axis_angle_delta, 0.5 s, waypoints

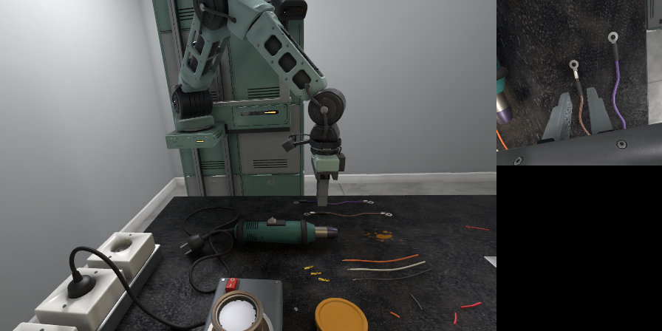R 535 293 927, 0 -3 -100, -100 0 0, 22. Camera 1116 215 1238, -92 -16 -35, -14 99 -8

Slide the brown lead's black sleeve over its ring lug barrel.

position: 0.1 0.0 -3.4; rotation: -0.13 0.20 -0.97 0.6
